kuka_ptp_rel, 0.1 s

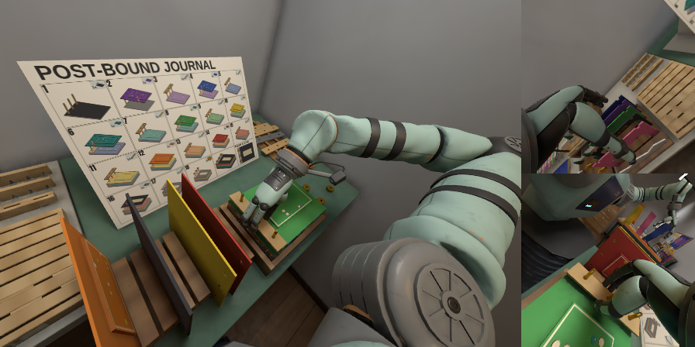R joints 120 123 -104 140 -58 70 95, 318 -250 88, -7 13 -99, -1 99 13, 23, tips 13 22 104, 18 58 106, 3 58 105. L joints 91 105 -31 134 131 -105 92, 430 270 233, 0 0 -100, -100 0 0, 81, tips 13 10 103, 18 -89 104, 3 -90 105. Torso joints 111. Base. Head -44 32. Camera 222 -63 412, 41 -59 -69, -66 -72 22

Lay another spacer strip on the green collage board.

R: PTP_REL {A1 -0.25, A2 -0.17, A3 -0.23, A4 0.04, A5 -0.03, A6 -0.48, A7 -0.06}
R: GRIP(7.9)
